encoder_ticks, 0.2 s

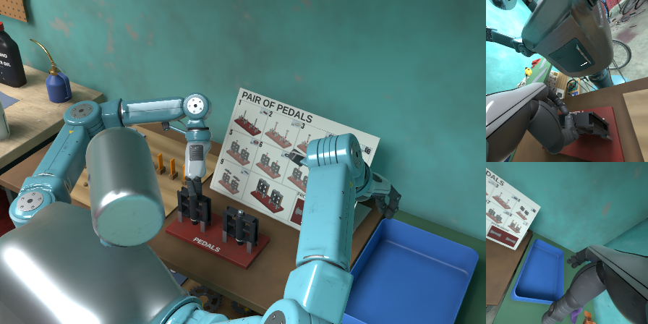R joints 26 135 25 106 120 -79 44, 422 -340 361, 0 0 -100, 97 -26 0, 96, tips 15 -12 123, 21 106 124, 4 106 125. L joints 112 38 -88 87 134 -93 -82, 473 146 117, 0 -1 -100, 72 70 -1, 2, tips 18 -34 106, 19 -58 108, 7 -44 63. Torso joints 187. Base. Camera -293 -671 1067, 61 52 -60, 66 -75 1
2348,3582,2336,3256,3417,1144,2549,96,15,-12,123,21,106,124,4,106,125,3326,2476,1047,3039,3568,988,1111,2,18,-34,106,19,-58,108,7,-44,63,187,0,0,2048

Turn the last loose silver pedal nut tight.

2346,3581,2335,3258,3416,1147,2550,96,15,-12,123,21,106,124,4,106,125,3336,2370,1023,2950,3561,817,855,0,18,-40,103,20,-50,104,7,-44,64,188,0,0,2048
